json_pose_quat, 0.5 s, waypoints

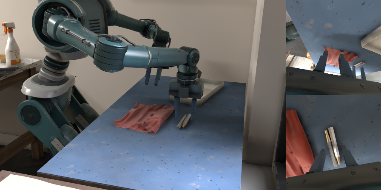R 489 -220 29, 0 0 -100, 98 -19 0, 44. L 344 8 75, -12 -58 -81, 98 -19 -1, 30. Base. Camera 502 -1342 475, -13 94 -32, 99 15 1
{"right": {"position": [0.489, -0.220, 0.029], "rotation": [0.001, -0.773, -0.635, 0.001], "gripper": 0.044}, "left": {"position": [0.344, 0.008, 0.075], "rotation": [0.195, 0.732, 0.606, -0.241], "gripper": 0.030}, "base": [0.000, 0.000, 0.000]}

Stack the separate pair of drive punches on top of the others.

{"right": {"position": [0.489, -0.220, 0.017], "gripper": 0.030}}
